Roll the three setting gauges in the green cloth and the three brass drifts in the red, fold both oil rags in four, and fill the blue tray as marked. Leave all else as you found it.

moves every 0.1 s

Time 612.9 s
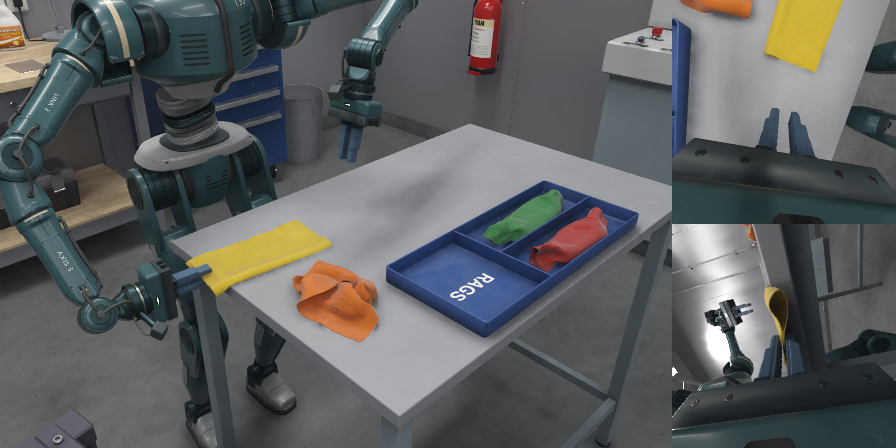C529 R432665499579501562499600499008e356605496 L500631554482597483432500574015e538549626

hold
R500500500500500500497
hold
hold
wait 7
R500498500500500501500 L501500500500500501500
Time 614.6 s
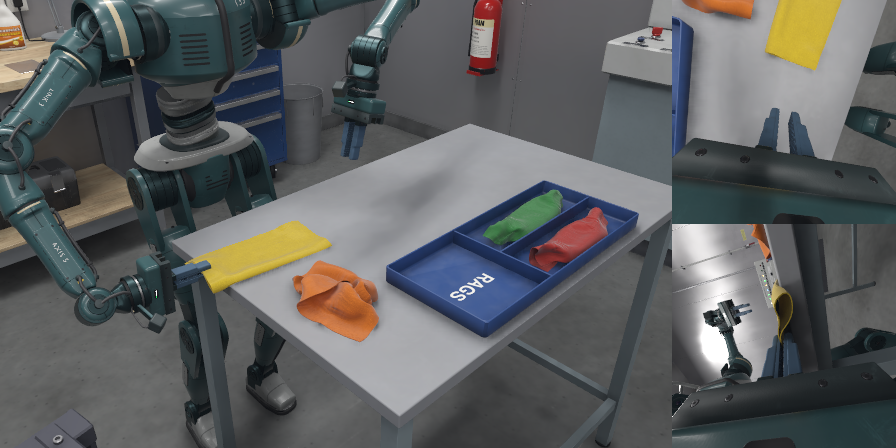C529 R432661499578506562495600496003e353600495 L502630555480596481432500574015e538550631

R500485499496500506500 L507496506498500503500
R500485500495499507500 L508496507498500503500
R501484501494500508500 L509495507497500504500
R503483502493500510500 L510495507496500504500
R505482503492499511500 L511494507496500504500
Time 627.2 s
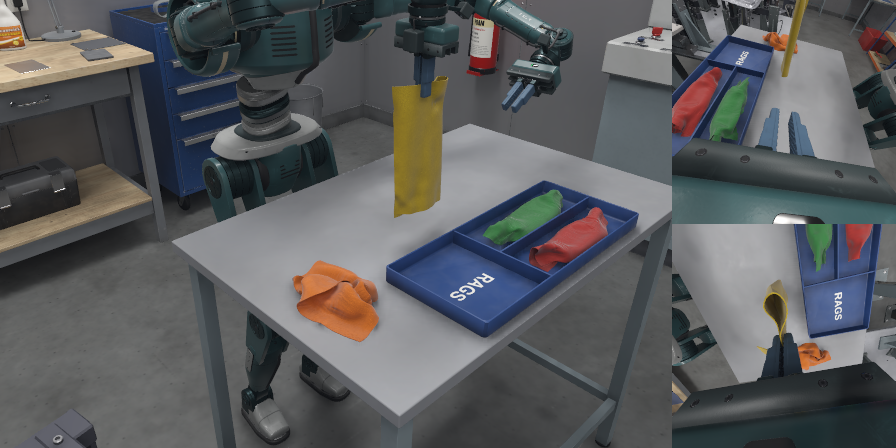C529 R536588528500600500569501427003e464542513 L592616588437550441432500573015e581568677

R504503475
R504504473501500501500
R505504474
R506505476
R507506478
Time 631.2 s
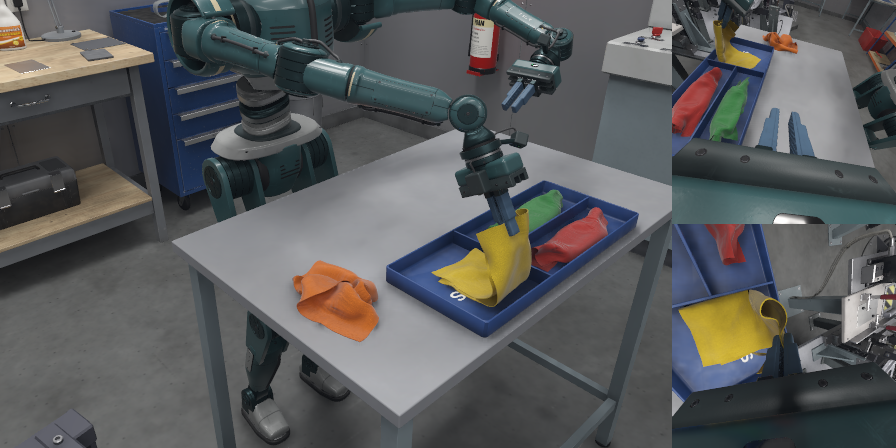C529 R569634476535586462559449437003e481573522 L592616588437550441432500573015e581568677

R505510495497500497500
R504509496
R503506498498500499500
R501503498499500499500
R500501499
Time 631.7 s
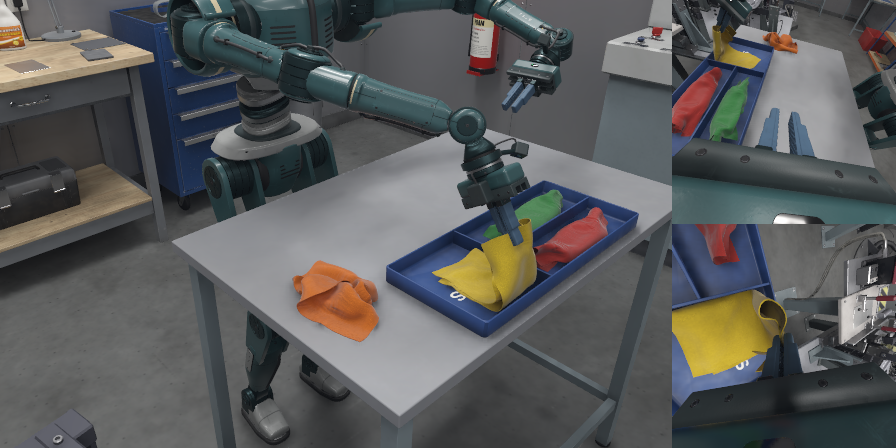C529 R571637475537584460557445439003e482576524 L592616588437550441432500573015e581568677

hold
hold
hold
hold
hold
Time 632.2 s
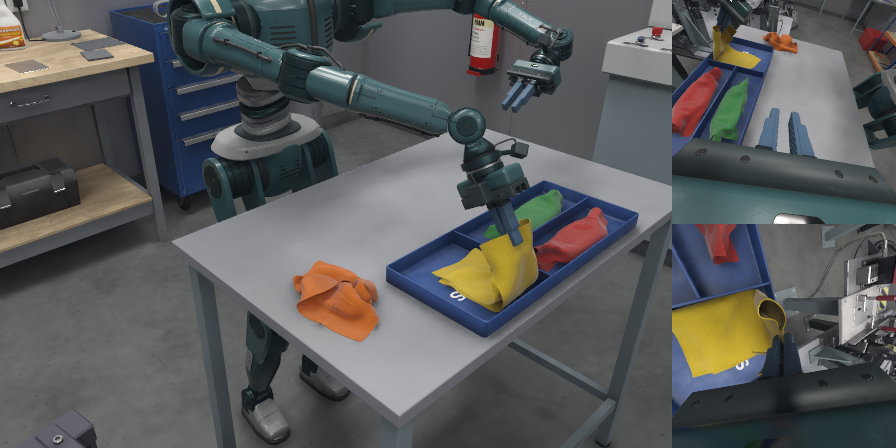C529 R571637475537584460557445439003e482576524 L592616588437550441432500573015e581568677

hold
R499501501
R498502502
R495503504499501499500
R493504507
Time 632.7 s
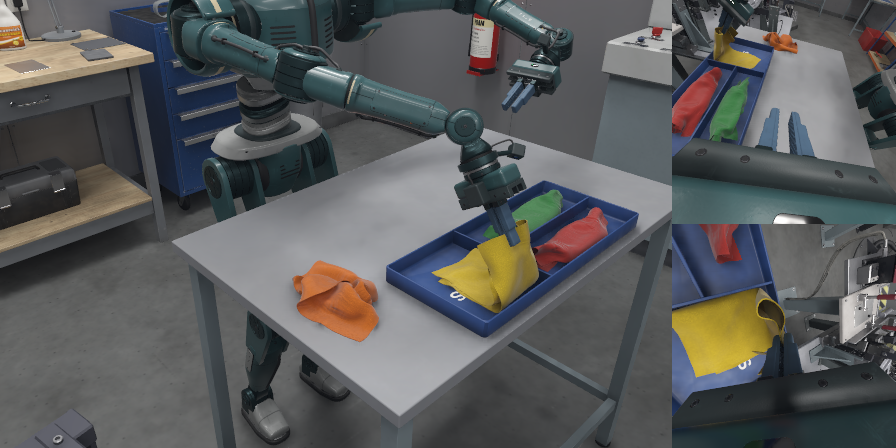C529 R569638476537583459556444439003e480576522 L592616588437550441432500573015e581568677

R491506509
R491507510500500499500
R491508511499500499500
R490508511499500499500
R490508510499500499500
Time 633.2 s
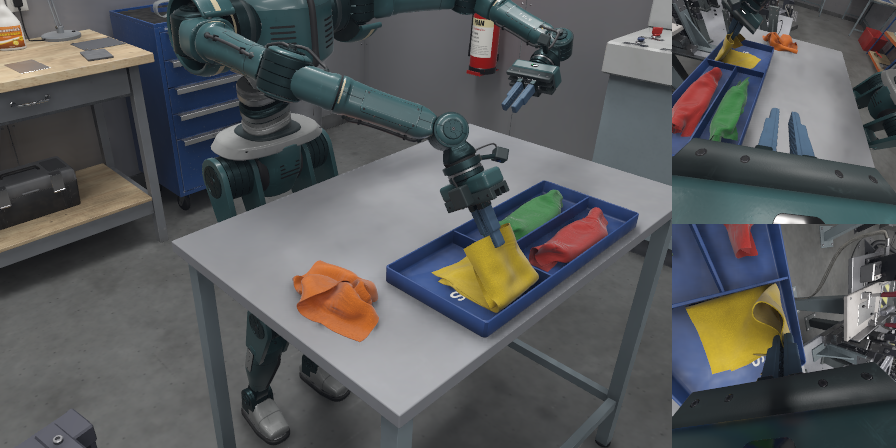C529 R564642481539582458555443440003e474573515 L592616588437550441432500573015e581568677

R491509510499500499500
R492509510499500499500
R492510510499500499500e495497496
R491510509499500499500
R491510509499500499500
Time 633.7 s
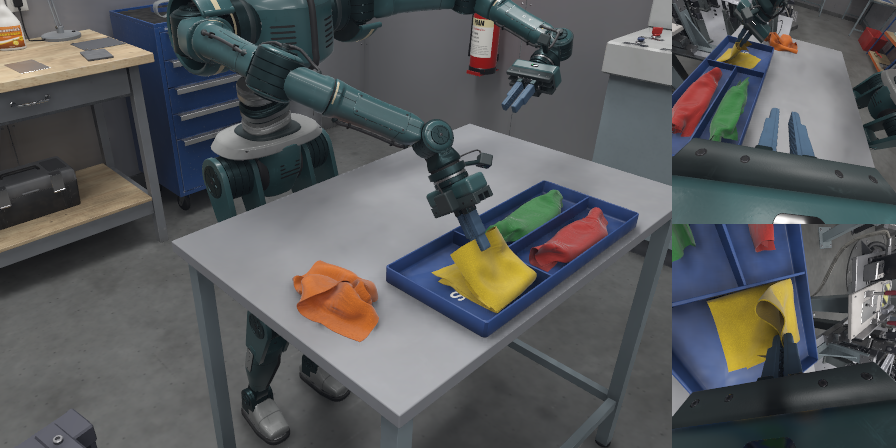C529 R560647486541580456554440441003e470572512 L592616588437550441432500573015e581568677

R492510509499500499500
R492511509499500499500
R492511509498500499500
R492511509
R493511509499500499500
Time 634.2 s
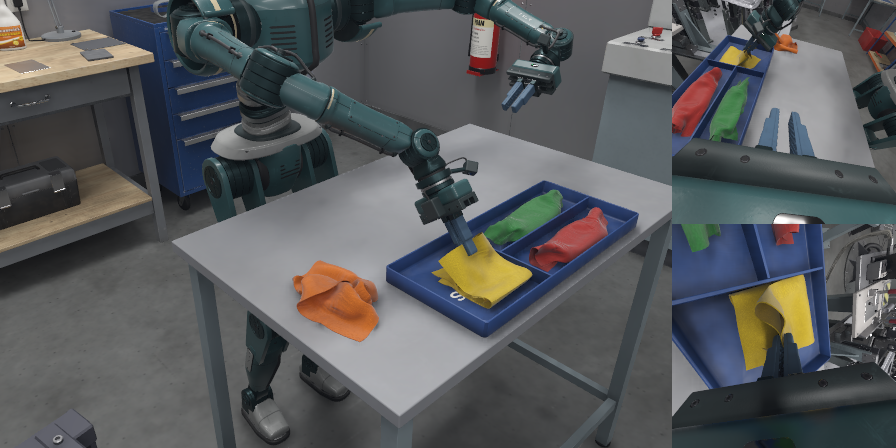C529 R556652491542578454553438442003e468574511 L592616588437550441432500573015e581568677

R493511509499500499500
R493511508499500499500
R494510507499500499500
R496509506
R497507504
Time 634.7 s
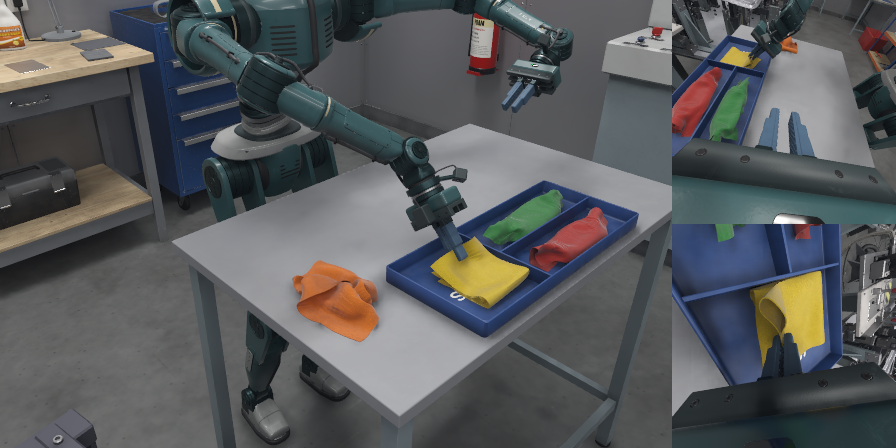C529 R553657494543577453552436443003e466576510 L592616588437550441432500573015e581568677

R498505503
R498503502
hold
hold
R500500500499500499500
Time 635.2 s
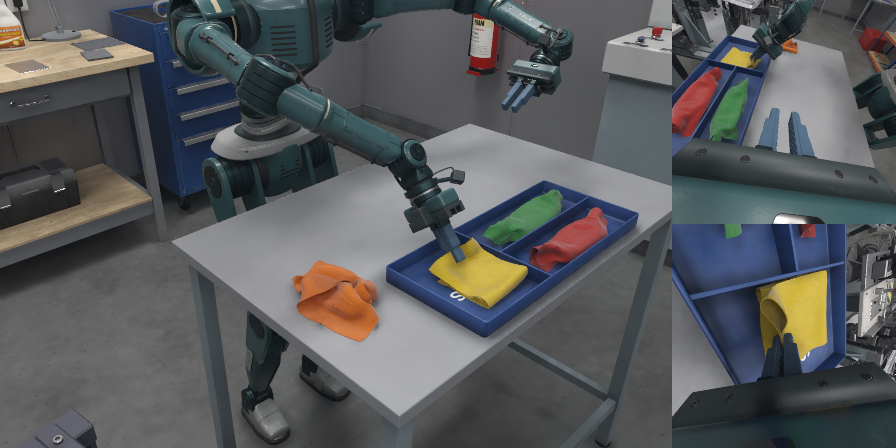C529 R552658495543577453552436444003e466577510 L592616588437550441432500573015e581568677

hold
R500500500500500500500
hold
hold
hold
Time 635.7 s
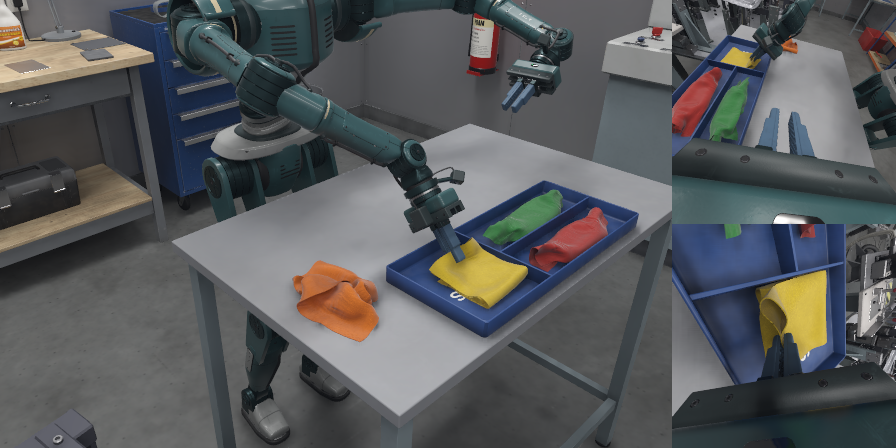C529 R552658495544576453552436444003e466577510 L592616588437550441432500573015e581568677

R500499500500500500512
R500498500
R500498500
hold
R500499500
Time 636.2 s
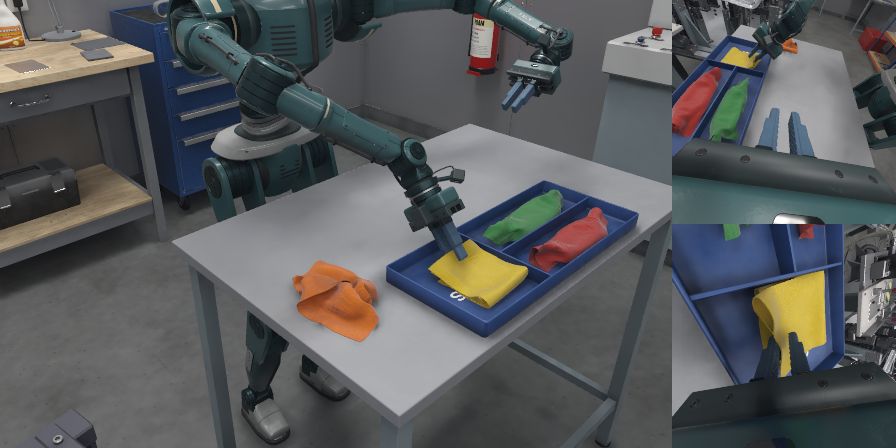C529 R552658495544576453552436444015e466577510 L592616588437550441432500573015e581568677

hold
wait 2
R499500501
R498500502
R496499504
R494497506
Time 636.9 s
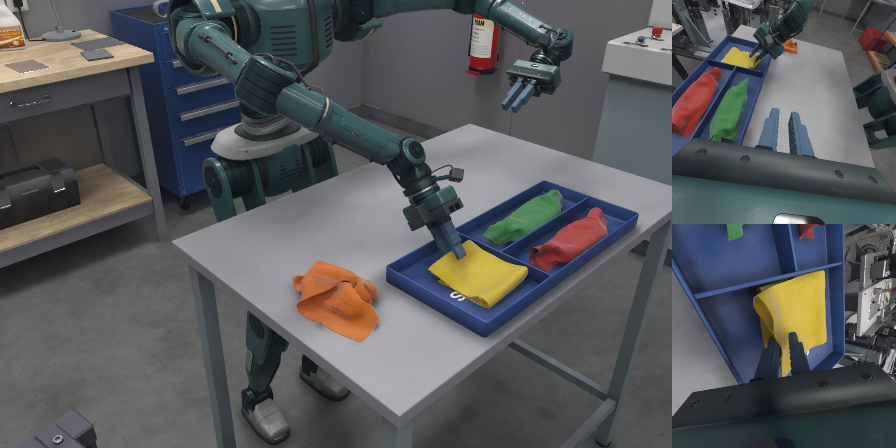C529 R552657496544577453552436444015e465577509 L592616588437550441432500573015e581568677

R493495507
R492492508500500500503
R491490509501500502500e497488497
R491488508503500503500
R489484507504500504500
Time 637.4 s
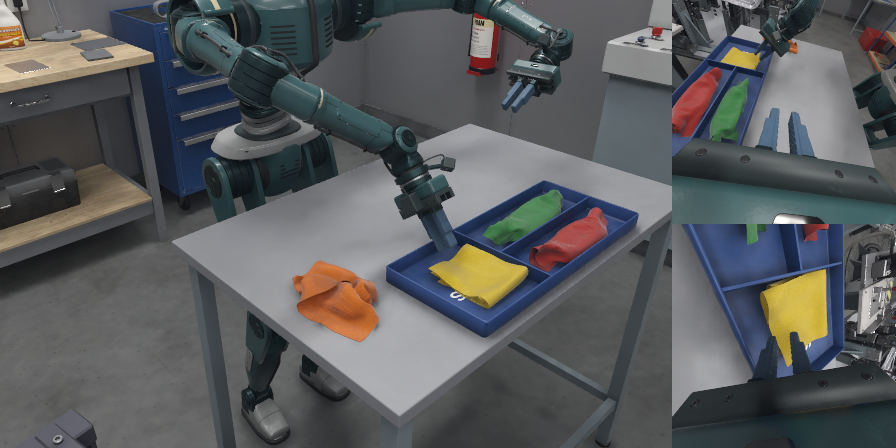C529 R547653500542578454553438443018e463572507 L592616588437550441432500573015e581568677

R488480506505500505500
R488477505506500505500
R487476503506500506503
R484476500507500506500
R481476496507500507500
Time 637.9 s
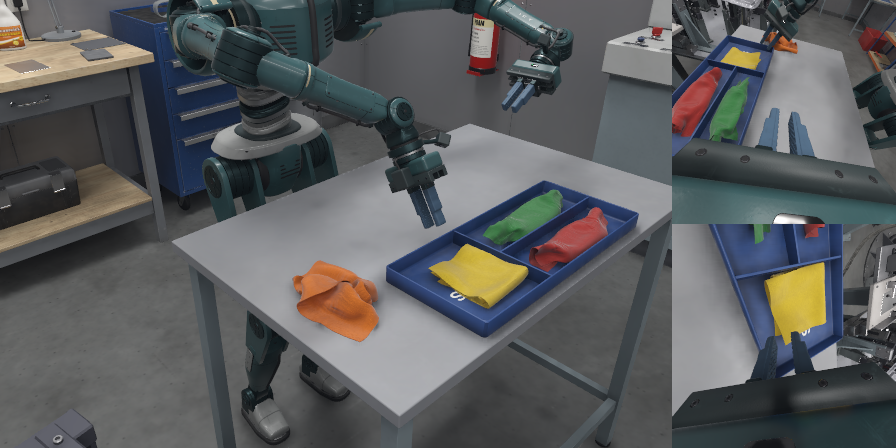C529 R540642502534586463558449437021e457562504 L592617588437550441432500573015e581568677

R476475491508500507500
R472474488508500507500
R468474484507500507500
R466476482507500507504e470483495
R465479479508500507500e470487496
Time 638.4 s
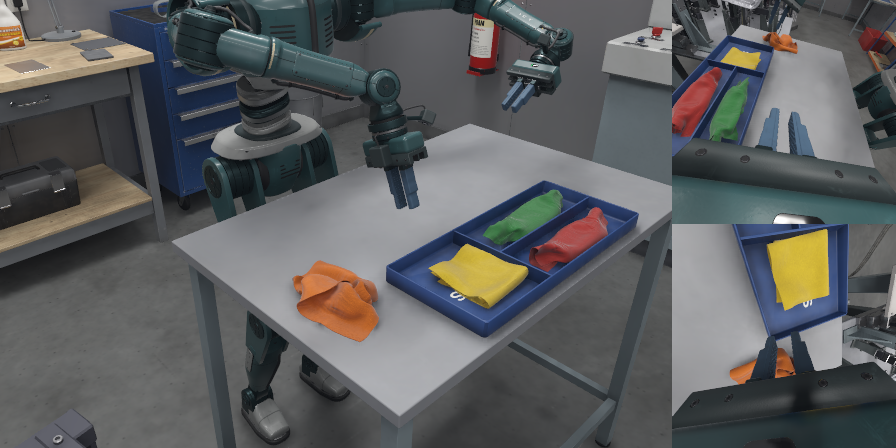C529 R525628495523594475564466431025e443554500 L592617588437550441432500573015e581568677

R465482478508500507500e471494496
R466488477508500506500e472500496
R468494478508500505500
R470498478510499502500
R471500478511499500500
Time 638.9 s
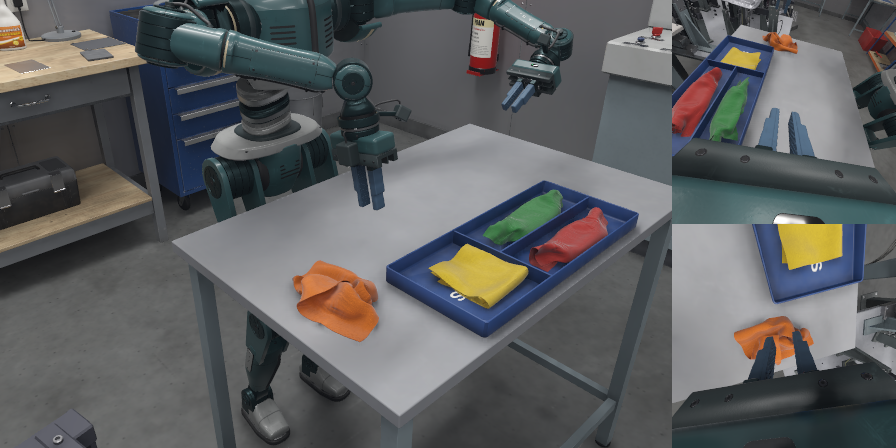C529 R508623484515598490567483428025e428554498 L592616588437550441432500573015e581568677

R470500477511499499500
R471500477511499498500
R472500478510500498500
R474500479509500498500
R478500483508499499500
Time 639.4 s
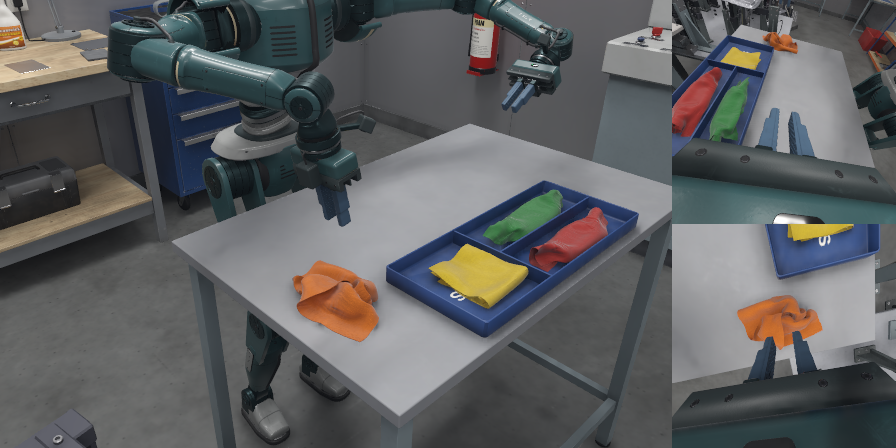C529 R493623472518598509567495426025e417559497 L592616588437550441432500573015e581568677

R483500486506499499500
R489500490504500500500
R493500494502500500500
hold
hold
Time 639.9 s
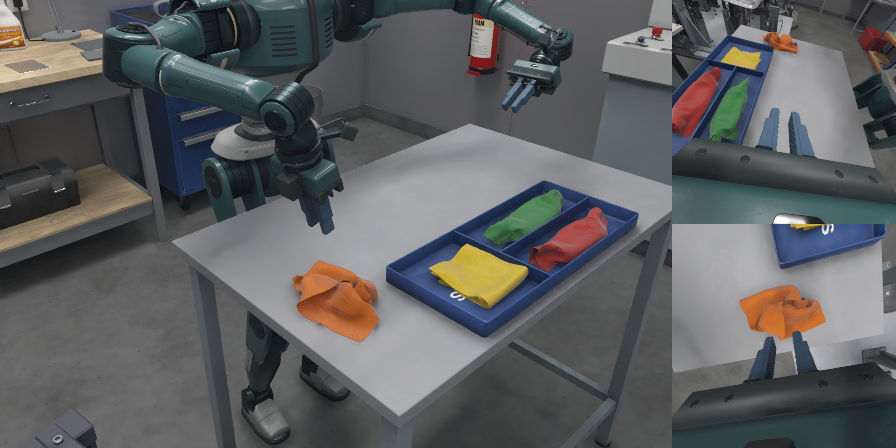C529 R488623468518597516568499427025e415560498 L592616588437550441432500573015e581568677

hold
R500503500500500501503
R499506501499500501508
R498511502498500502500e500500500
R497516503498500503508e501500500
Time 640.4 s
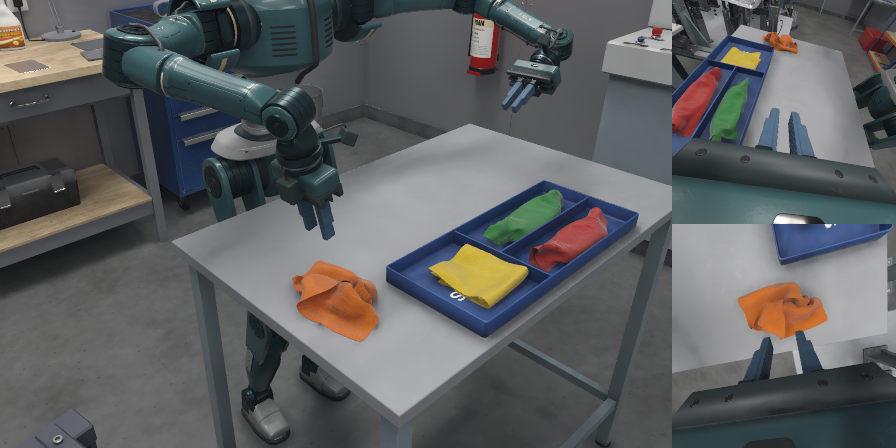C529 R487626468516598514568500427037e415561497 L592616588437550441432500573015e581568677

R497520504497500504500e502500500
R496523505496500505508e503504499
R496524505496500505500e503506499
R496524505496500504508e503505499
R496524505496500504500
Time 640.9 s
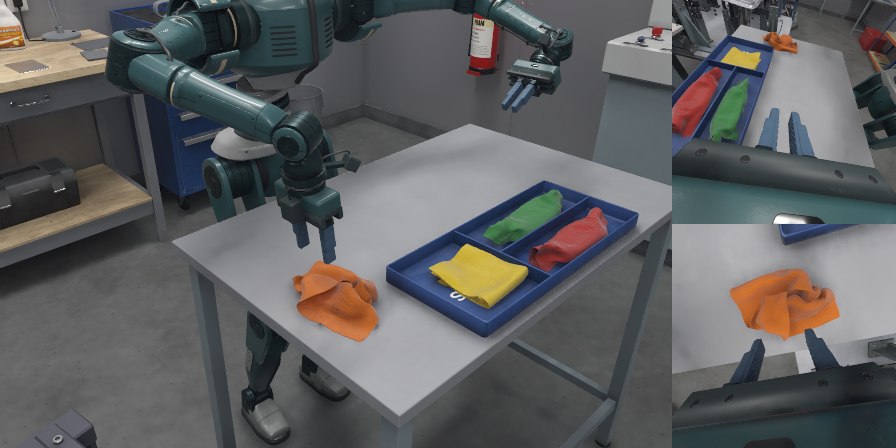C529 R485638471509599508568500427057e416562497 L592616588437550441432500573015e581568677

R496524505496500505507
R496524505496500505500
R496523504496500504504
R496519503496500504500
R497514503
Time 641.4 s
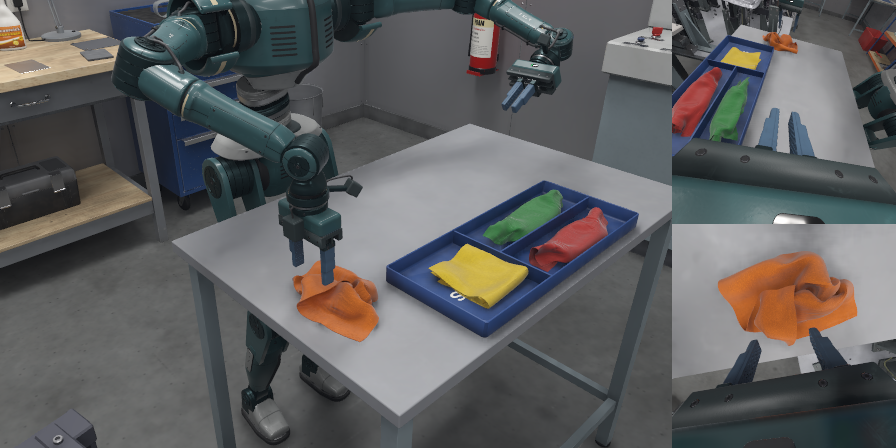C529 R483649473500600501568500427068e419565497 L592616588437550441432500573015e581568677

R499507502
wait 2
R500500500
R500502500
R500505500
R500506500
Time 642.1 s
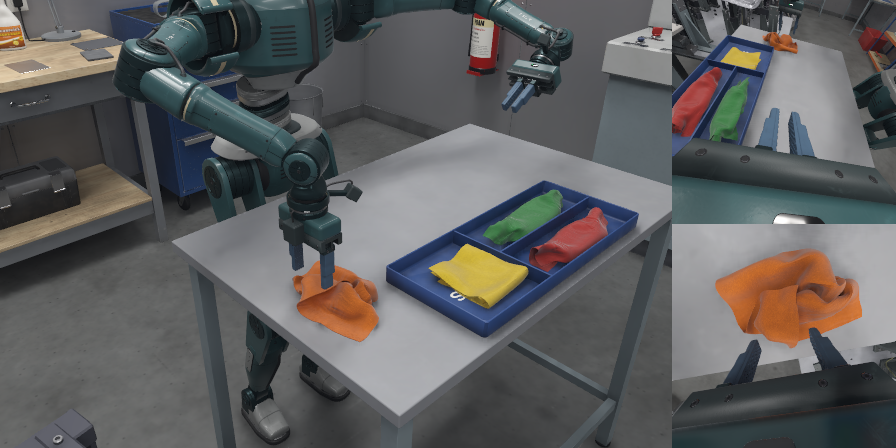C529 R483651473500600501568500427068e420566497 L592616588437550441432500573015e581568677

R500506500
R499506500499500501500
R499506500
R500506501
R500506500
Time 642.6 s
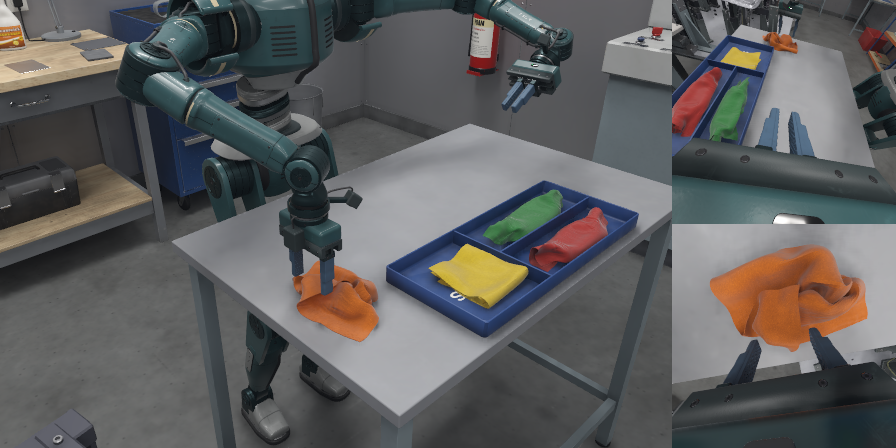C529 R483654473499600500568500427068e421567497 L592616588437550441432500573015e581568677

R500506500
R500506500
R500506501
R500506500
R500506500
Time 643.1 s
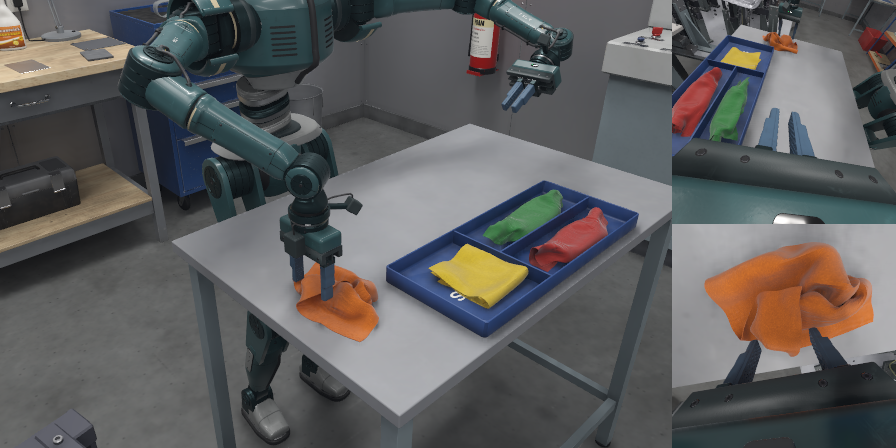C529 R483658473499600500568500427068e421569497 L592616588437550441432500573015e581568677

R500506500
R499506501
R499506501
R500506500
R500506500
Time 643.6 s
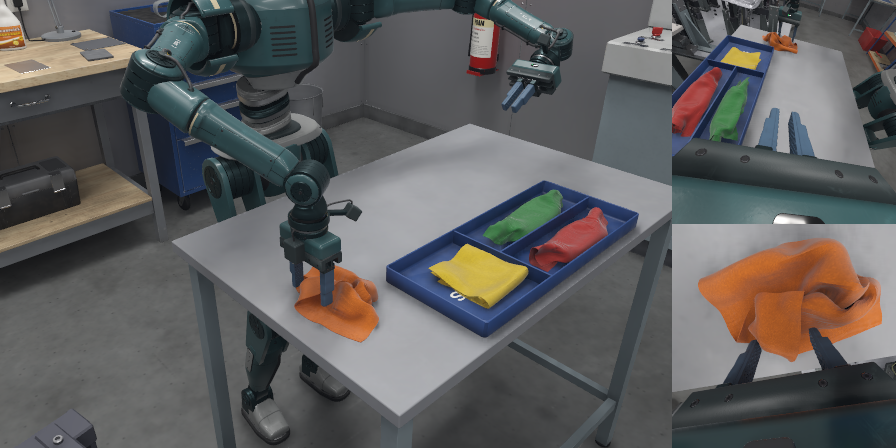C529 R483661473499600500568500427068e422571497 L592616588437550441432500573015e581568677

R500505500
R500504500
R500503500
R500502500
hold
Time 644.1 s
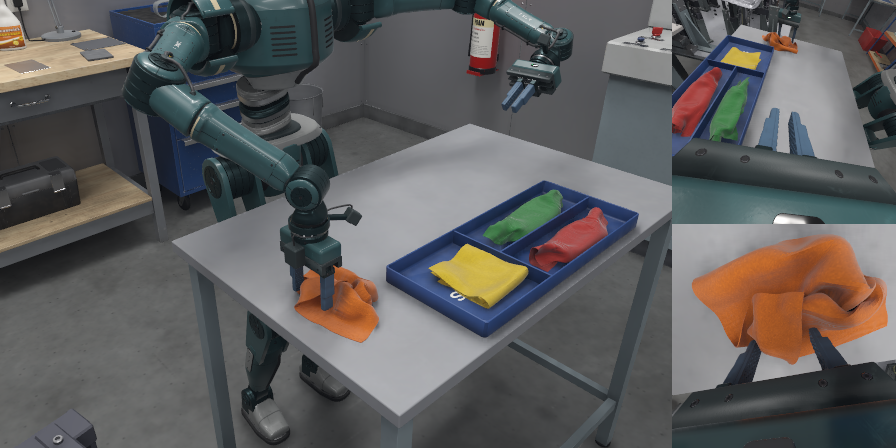C529 R483663473499600500568500427068e422572497 L592616588437550441432500573015e581568677

hold
hold
R500501500500500500492
R500502500
R500502500500500500492
R500502500500500500492
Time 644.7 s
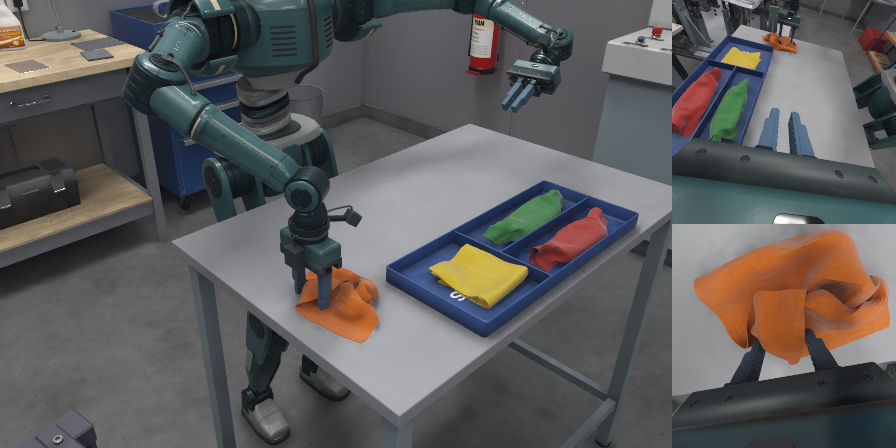C529 R483663473499600500568500427052e423572497 L592616588437550441432500573015e581568677

R500501500500500500492
R500501500500500500492
R501500500500500500493
hold
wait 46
R500500500500500500492
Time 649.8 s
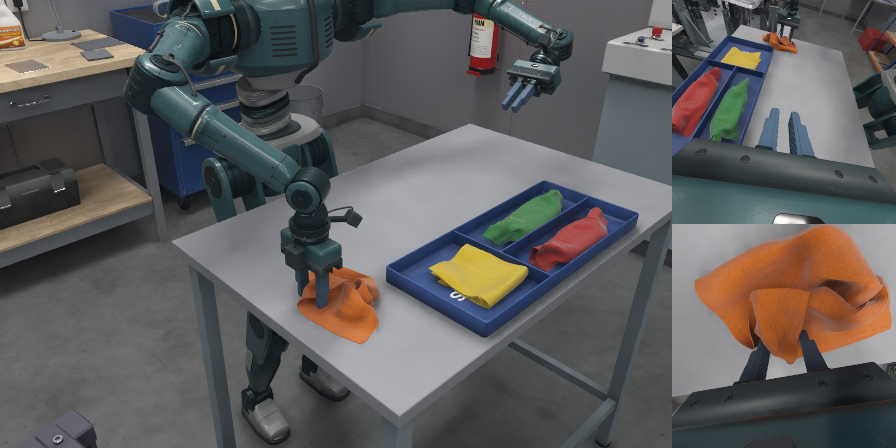C529 R483663473499600500568500427040e423572497 L592616588437550441432500573015e581568677

hold
R500500500500500500492
R500500500500500500497
hold
hold
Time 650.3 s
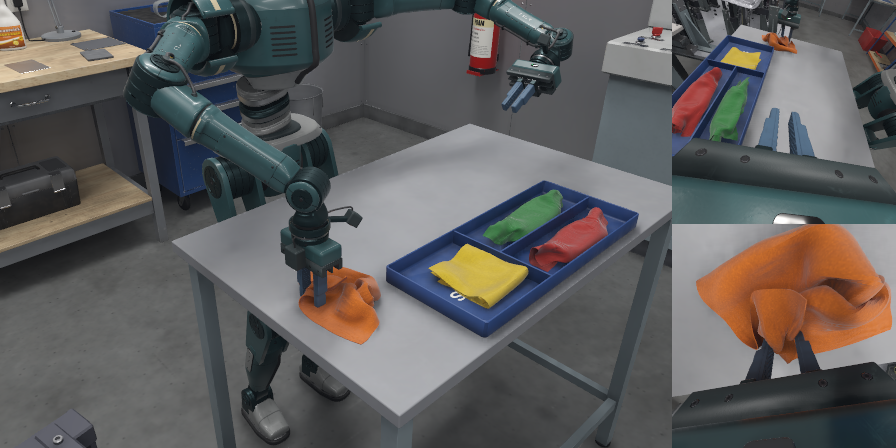C529 R483663473499600500568500427029e423572497 L592616588437550441432500573015e581568677

R500500500500500500492
hold
R500500500500500500497
hold
R500500500500500500495
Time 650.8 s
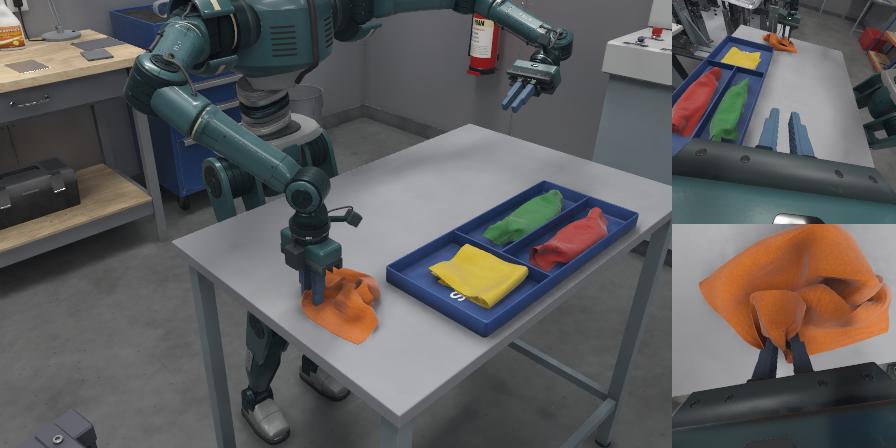C529 R483663473499600500568500427019e423572497 L592616588437550441432500573015e581568677

hold
R500500500500500500493
hold
hold
hold
R500501500500500500495
hold
hold
R500500500
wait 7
R500499500
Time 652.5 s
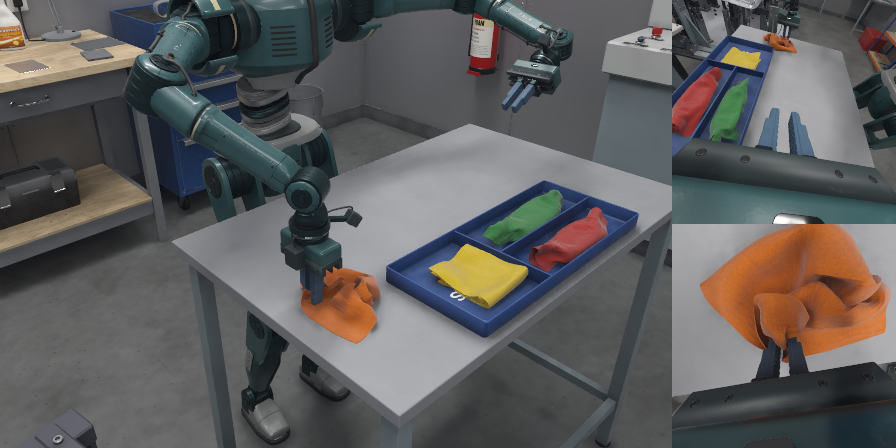C529 R483663473499600500568500427012e423572497 L592616588437550441432500573015e581568677

R500497500
R500492500
R500488500 L500500500500500500503
R500484500 L499500500
R500482500500500499500
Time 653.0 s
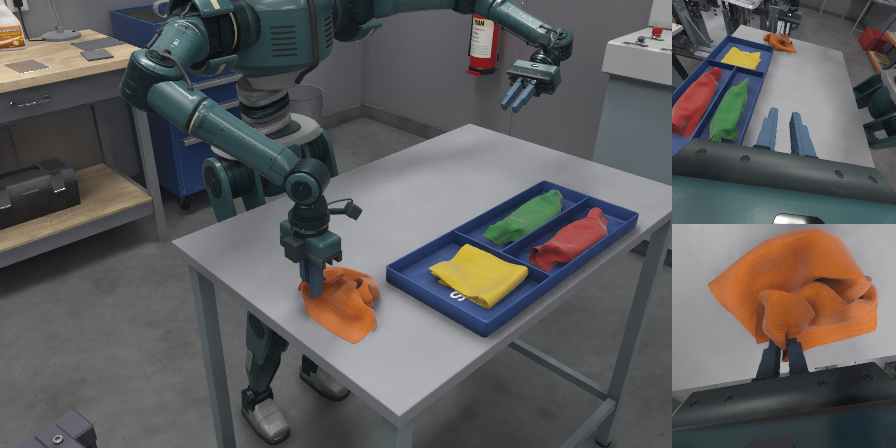C529 R483659473499600500568500427012e421570497 L592616588437550441432500573018e581568677

R501480501e495488500 L499500500e501500500
R501478501 L499500500500500500503
R502477501 L498500500
R501477501
R501475501 L498500500
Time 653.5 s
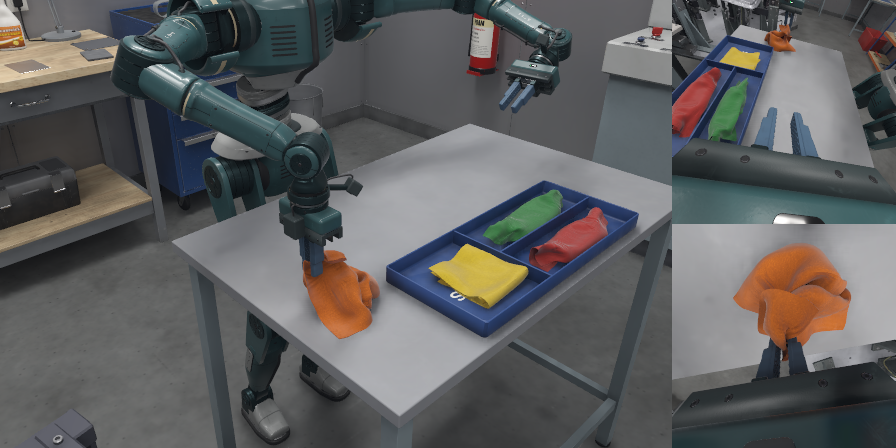C529 R484648474500600500568500427012e419564497 L591617588437550441432500573021e581568677

R501474502 L498500500499500501500
R502472503 L498499500
R503470505 L497499500498500502500
R503467507 L496498500498500502500
R503466509 L495498499498501502500
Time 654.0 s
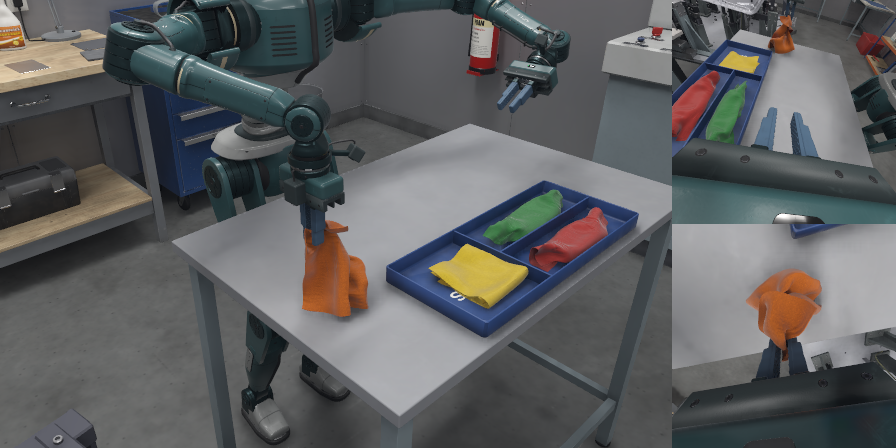C529 R485632476501600500568499427012e416559498 L589616588436547440432500573021e581568678

R504465510e498483503 L495497498498501502500
R505464511 L494497498499500502500
R505464512 L495497499499500502500
R505465513 L495497499498500502500
R506466513 L494498498498500502500
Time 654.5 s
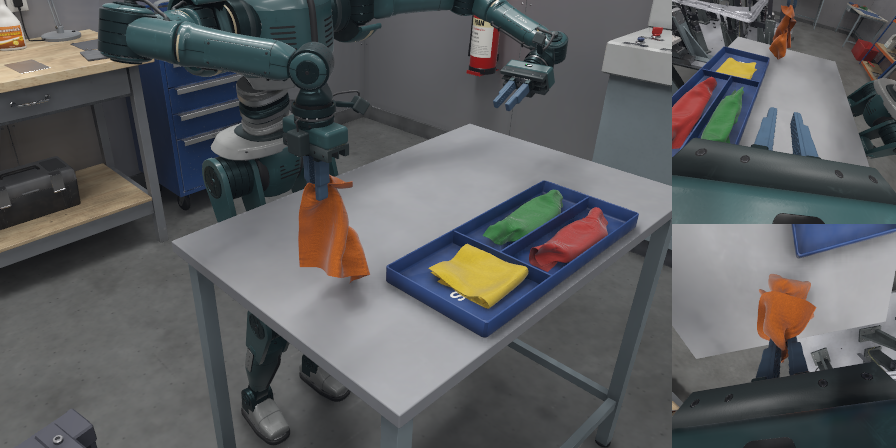C529 R487614482501600500568499427012e415551499 L587615587434543439432500573021e581569679

R507467513 L494498498498500502500
R507468514 L494498498
R508469515 L495498499499500501500
R509470516 L494498498499500502500
R509471518500500501500e509484504 L494499498498500502500
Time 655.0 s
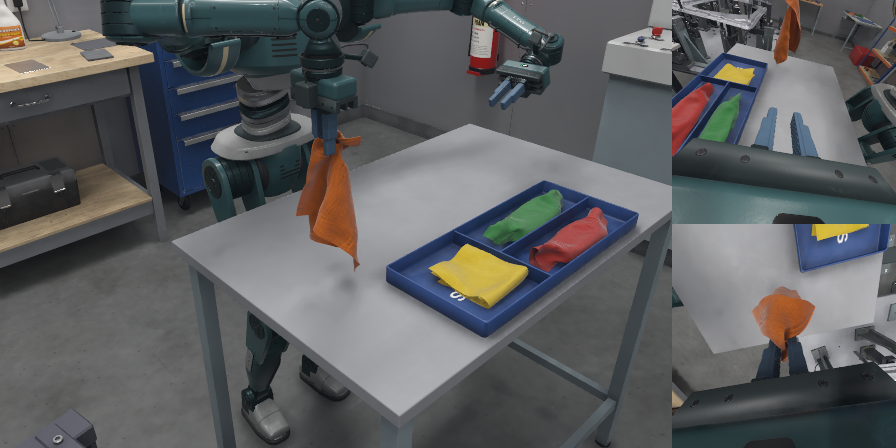C529 R491597490501600500568499427012e417544501 L584613586433540438432500573021e580569679

R510471519e510482505 L494499498
R511471520 L494498498499500501500
R511471521 L494498498499500502500
R512472521 L493499497498500502500
R513473521 L493499497
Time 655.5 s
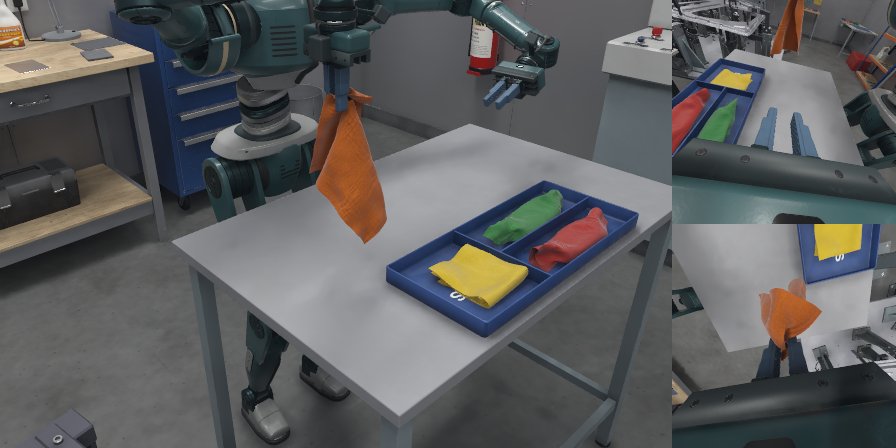C529 R496582500500600500568500427012e422536503 L580613585431536437432500573021e580570680

R513474522 L493498498499500501500
R514475522 L493498498499500502500
R514476521 L493498497499500502500
R515477520 L493499496499500501500
R515478520e516484511 L492498496498500501500
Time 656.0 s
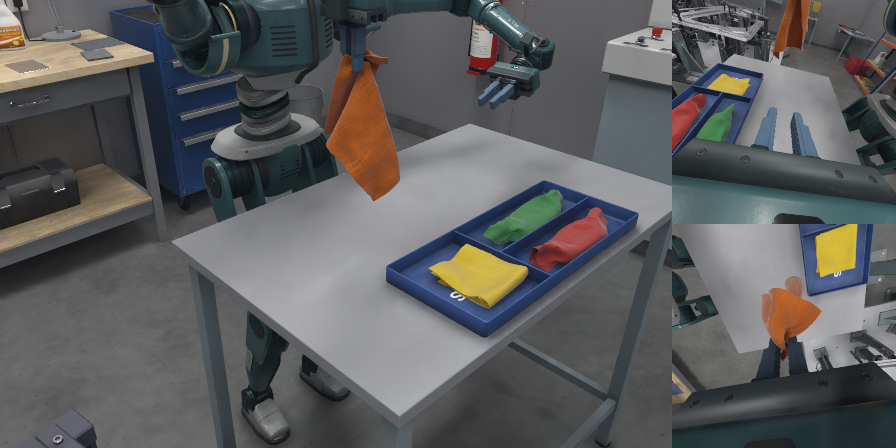C529 R503569512500600500568500427012e430529507 L577612583431533436432500573021e580570681

R515480519 L491498497498500502500
R515480519 L492497497
R515482519 L491498496499500501500
R515482518 L491498495499500501500
R516483518 L490498495
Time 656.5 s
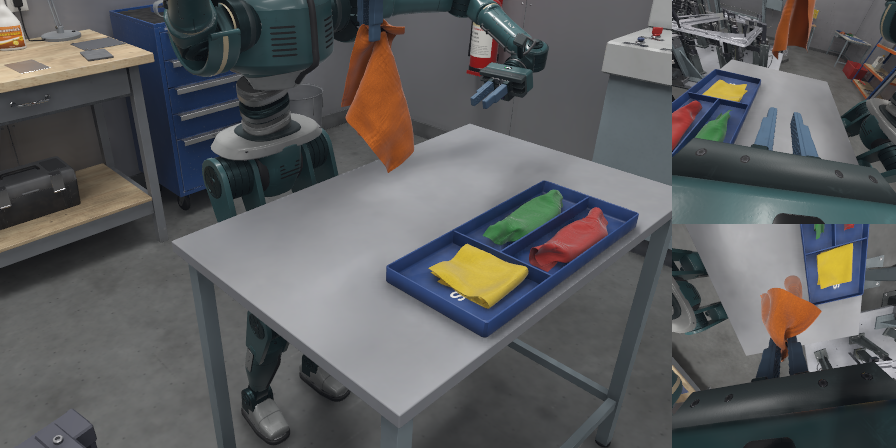C529 R511559521500600500568500427012e439523513 L572611581430530435432500573021e580570681

R517484519 L490497495499500501500
R516487517 L491497495499500501500
R514488516 L491498495499500501500
R512490513 L492498495499500501500
R510493510 L494498496
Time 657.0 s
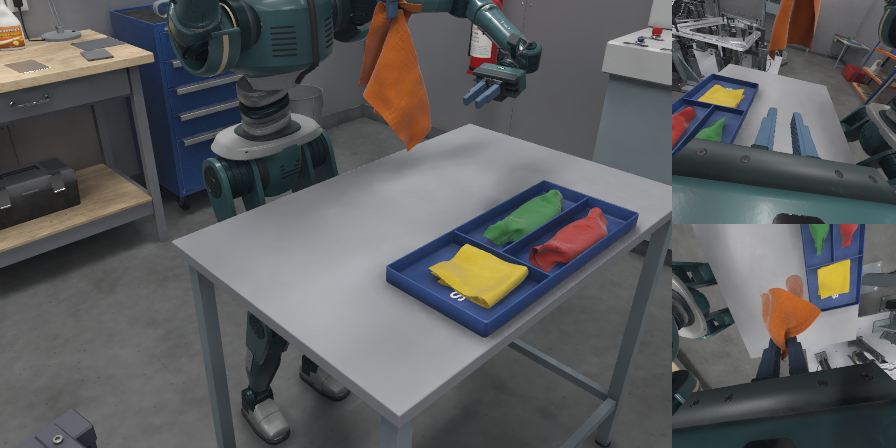C529 R518552530500600500568500427012e448519519 L568609578430528435432500573021e580571681

R507496506 L496498498
R504497504 L497499499
hold
hold
L500500500500500501500
